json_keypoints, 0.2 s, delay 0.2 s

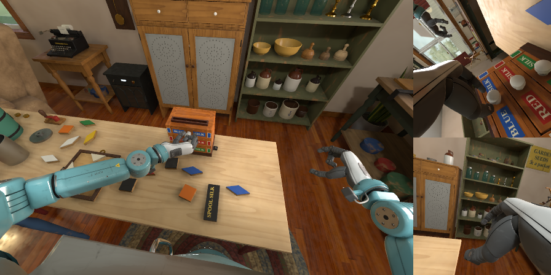R 453 -309 201, 51 43 -74, 85 -35 38, 41, tips 15 8 124, 15 85 125, 6 43 74. L 520 145 176, 98 -1 -21, 1 100 0, 15, tips 13 -26 124, 15 -69 125, 6 -44 74. Base. Camera 122 11 651, 64 10 -76, 15 -99 0
{"right": {"points": [391.2, -361.1, 290.4, 426.7, -298.7, 189.6, 478.8, -320.2, 213.1], "thumb": [15.3, 8.3, 124.4], "index": [15.0, 85.2, 125.3], "middle": [6.1, 43.5, 74.2]}, "left": {"points": [403.1, 147.0, 200.6, 520.7, 162.8, 175.5, 520.1, 127.6, 175.6], "thumb": [13.1, -26.1, 124.3], "index": [15.4, -68.9, 124.8], "middle": [6.3, -43.5, 74.3]}, "base": [0.0, 0.0, 0.000]}

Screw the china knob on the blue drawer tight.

{"right": {"points": [391.0, -360.6, 290.7, 426.3, -298.1, 189.8, 478.7, -319.8, 213.4], "thumb": [15.3, 8.1, 124.3], "index": [15.1, 85.7, 125.2], "middle": [6.1, 43.7, 74.7]}, "left": {"points": [403.2, 156.0, 187.1, 520.7, 170.4, 160.2, 520.2, 133.7, 163.4], "thumb": [15.1, -25.1, 124.3], "index": [15.3, -69.0, 124.8], "middle": [6.3, -43.6, 73.5]}}
